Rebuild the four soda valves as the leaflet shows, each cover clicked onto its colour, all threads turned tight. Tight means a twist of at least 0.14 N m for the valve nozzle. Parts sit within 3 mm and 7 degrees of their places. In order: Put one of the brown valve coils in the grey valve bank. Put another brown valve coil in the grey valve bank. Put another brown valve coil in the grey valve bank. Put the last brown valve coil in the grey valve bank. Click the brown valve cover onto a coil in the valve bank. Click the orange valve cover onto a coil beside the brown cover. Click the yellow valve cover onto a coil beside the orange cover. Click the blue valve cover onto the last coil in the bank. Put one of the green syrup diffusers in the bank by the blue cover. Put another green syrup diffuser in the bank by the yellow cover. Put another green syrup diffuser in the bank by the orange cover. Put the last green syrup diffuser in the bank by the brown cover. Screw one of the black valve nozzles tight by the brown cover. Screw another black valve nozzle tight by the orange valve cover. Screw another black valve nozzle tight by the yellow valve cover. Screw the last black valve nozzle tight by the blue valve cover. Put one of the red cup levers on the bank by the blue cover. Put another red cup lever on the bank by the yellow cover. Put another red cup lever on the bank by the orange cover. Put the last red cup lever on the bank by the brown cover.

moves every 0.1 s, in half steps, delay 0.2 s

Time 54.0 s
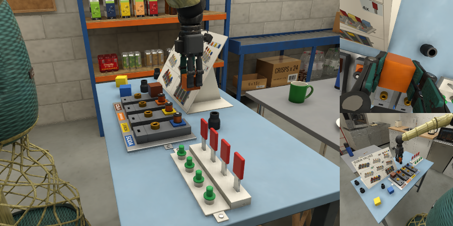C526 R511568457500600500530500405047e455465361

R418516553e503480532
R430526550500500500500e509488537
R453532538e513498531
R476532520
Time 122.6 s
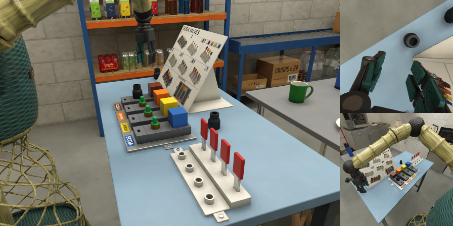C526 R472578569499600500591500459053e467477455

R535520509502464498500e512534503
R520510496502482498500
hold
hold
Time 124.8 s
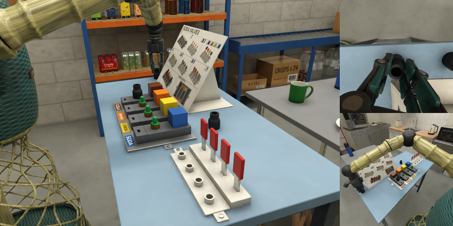C526 R483591576500600500600500497025e471494463

R468436479500466500500e500466470
R458432455500450500500e506460445
R464440429500440500500e514464423
R475452412498434500500e519474408
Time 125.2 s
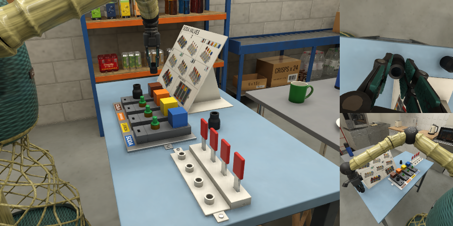C526 R478581573500600500599500516025e471490460

R482462403498428502500e522488398
R488470399498426502500e521496394
R491474394498424500500e519502392
R493478394498420500500e517508390
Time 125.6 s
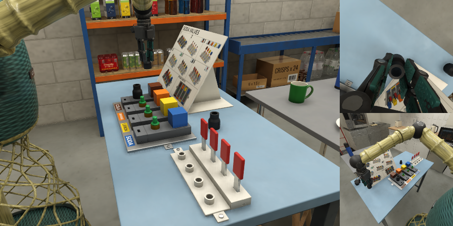C526 R472571554501600501578499563025e475484441

R495484394498418500500e513512391
R497488394498418502500e509516391
R499490394498418502500e505522391
R501490392498418500500e499524390
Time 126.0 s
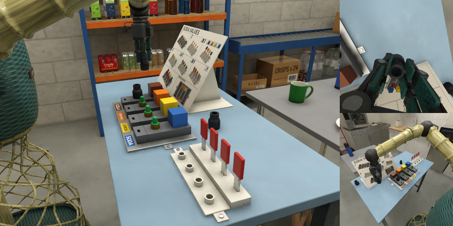C526 R471567528501600501521499598025e479486411

R501492392498420500500e495528388
R501496392498420500500e489528393
R503498393498422500500e485530393
R503498393498424500500e479532391
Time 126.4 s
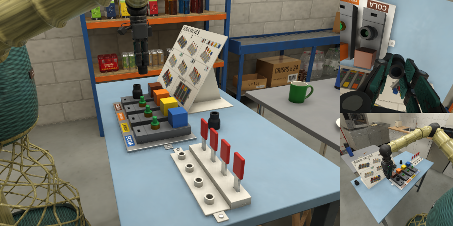C526 R471565508500600501468499595025e479490392

R505502393498428500500e473532392
R505508393496430500500e469536394
R506512397496436500500e466536398
R504516405498444500500e462534407
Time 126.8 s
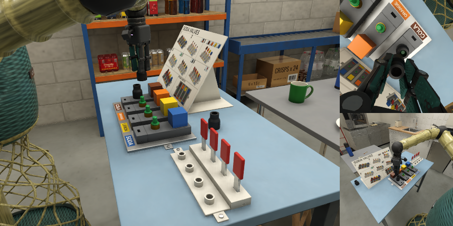C526 R472565484500600501423500563025e475497368

R504518429498460500500e470528432
R502520456498474500500
R501514482498486500500
R500506496
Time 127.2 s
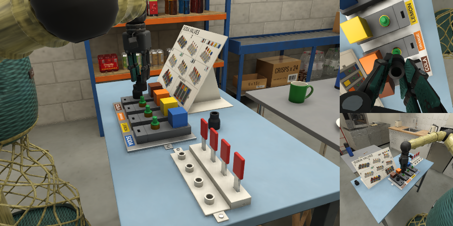C526 R473569466500600501405500531025e467504348

hold
hold
R500514500
R498528500
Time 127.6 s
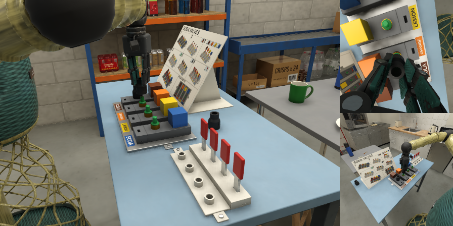C526 R473570465500600500404500527025e466505346

R498534498
R498532500
R498526500
R498522500e504518502
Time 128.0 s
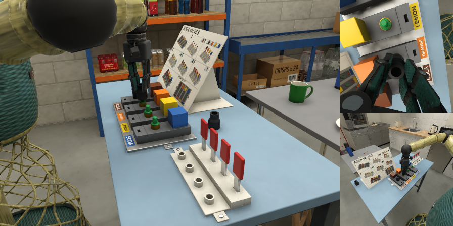C526 R473576464500600500404500528025e467507346

R500522500
R500522500500506500500
R500512502500542500500
R500506500500580500500e500498500
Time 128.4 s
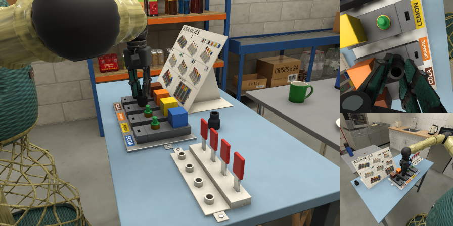C526 R473581465500600500404500529025e468511346

R500506500502596500500
R500506500502600500500e498494500
R500506500500602500500
R500506500500604500500e500494500
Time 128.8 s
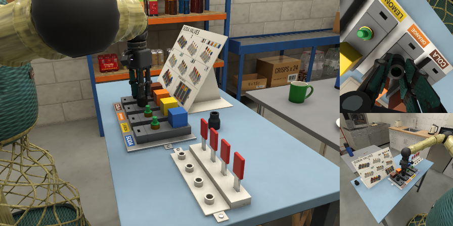C526 R473581465500600500442500582025e467509346

R500506500502604500500
R500506500502606500500e498492500
R500506500502606500500
R500504500502606500500e498494502
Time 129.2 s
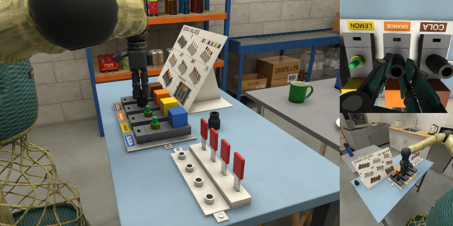C526 R473582465500600500517500599025e467506347

R500504500502606500500
R500504500502604500500e496490498
R500504500502604500500e496490500
R500504500502606500500e498494502
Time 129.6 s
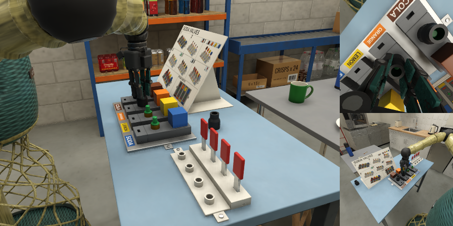C526 R473582465500600500582500558025e467504347

R500504500502606500500
R498502500502606498500e496488500
R498502498500606498500
R498502498500606500500e498492502
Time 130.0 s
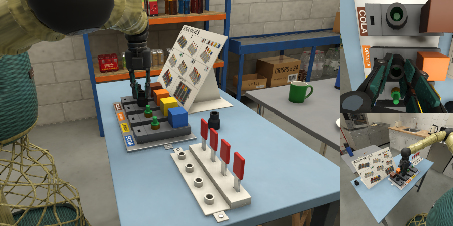C526 R473582465500600500600500492025e466502348

R498502500500606500500
R498502500500604500500e498488502
R498502500500604498500
R498502498500606500500e496486502
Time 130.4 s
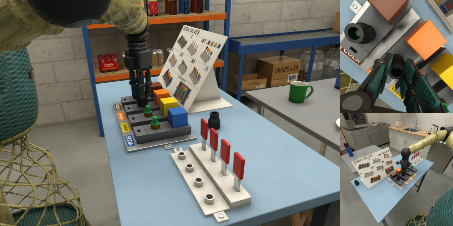C526 R473582465500600500565500424025e466499348

R498500498500606500500
R498500498500604500500e496486504
R498500500500604500500
R498500500500606500500e496484502
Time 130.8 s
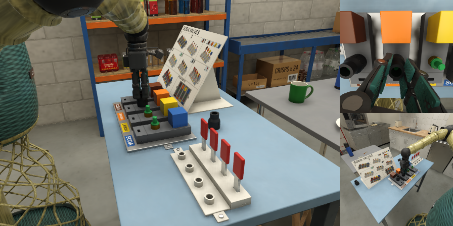C526 R473582465500600500482500402025e465495349

R498500500500606498500e496484502
R498500500500604498500e496484502
R498500498502604500500
R498500498502586500500e494484502
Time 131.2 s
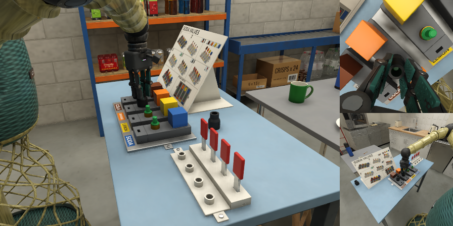C526 R473582465500600500423500436025e464492350

R498498500500544498500
hold
hold
R498498500500500498513
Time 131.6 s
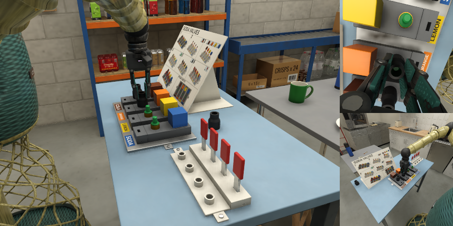C526 R473582465500600500402500479025e464489351

hold
hold
R500500500
hold
